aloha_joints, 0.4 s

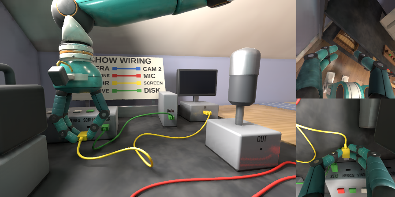R joints 132 41 -96 96 106 -74 2, 482 1 828, -2 -1 -100, 22 97 -2, 13, tips 0 -15 144, 12 15 146, -12 16 146. L joints -24 27 -16 127 -6 -25 147, 237 236 547, 68 -18 -72, 23 -87 44, 40, tips 0 29 145, 12 -28 146, -12 -28 146. Torso joints 354. Base. Camera 178 -32 937, 93 -35 -12, -35 -94 0
[-0.417, 0.475, -0.277, 2.211, -0.108, -0.428, 2.569, 0.32, 0.000, 0.029, 0.145, 0.012, -0.028, 0.146, -0.012, -0.028, 0.146, 2.298, 0.717, -1.680, 1.678, 1.851, -1.295, 0.031, 0.11, 0.000, -0.015, 0.144, 0.012, 0.015, 0.146, -0.012, 0.016, 0.146, 0.354, 0.000, 0.000, 0.000]

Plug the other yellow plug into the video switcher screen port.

[-0.416, 0.474, -0.278, 2.206, -0.109, -0.426, 2.569, 0.32, 0.000, 0.029, 0.145, 0.012, -0.027, 0.146, -0.012, -0.028, 0.147, 2.278, 0.730, -1.685, 1.621, 1.826, -1.265, -0.062, 0.00, 0.000, 0.013, 0.130, 0.012, -0.014, 0.132, -0.012, -0.010, 0.134, 0.355, 0.000, 0.000, 0.000]
